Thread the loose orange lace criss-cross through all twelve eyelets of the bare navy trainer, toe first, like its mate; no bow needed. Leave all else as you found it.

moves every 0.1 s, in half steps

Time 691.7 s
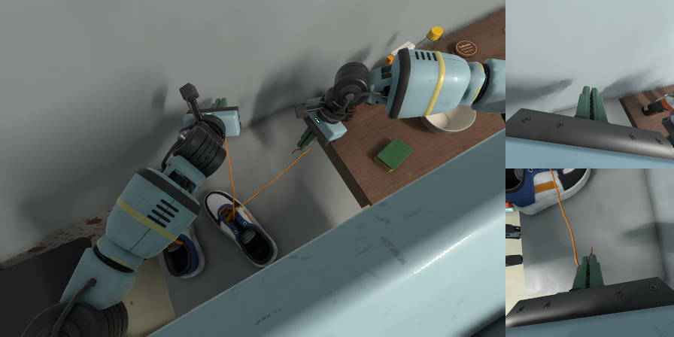C570 R516657318459588477452500588003e611596305 L466625338501553585600500498003e430590224

L502494510
L502494510
L501498507
hold
hold
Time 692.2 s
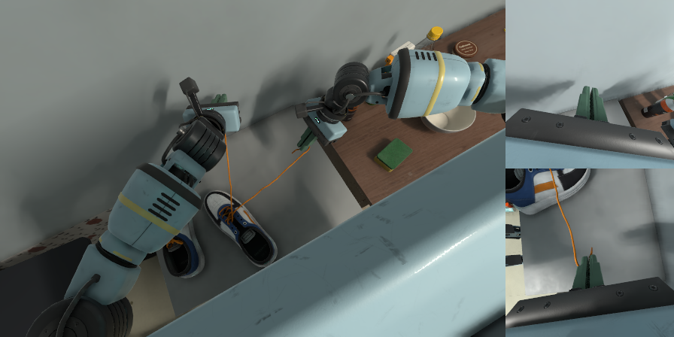C570 R516657318459588477452500588003e611596305 L466624340501553585600500498003e431590225

hold
L499498502
L500496504
L500494509
L502494510
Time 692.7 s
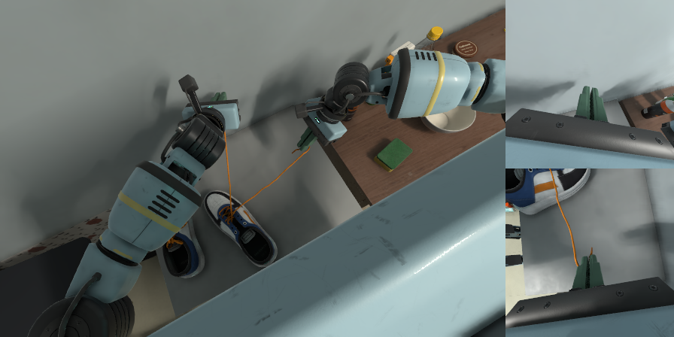C570 R516657318459588477452500588003e611596305 L466623341501553585600500498003e432589225

L502494510
L501494512
L499494511
L499494511
L501496507
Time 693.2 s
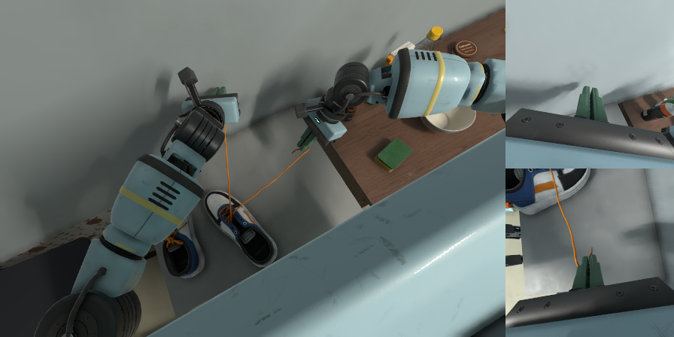C570 R516657318459588477452500588003e611596305 L466622344501553585600500498003e435589227

L500498504
hold
hold
hold
L489540486494500499490
L476580472487498500500
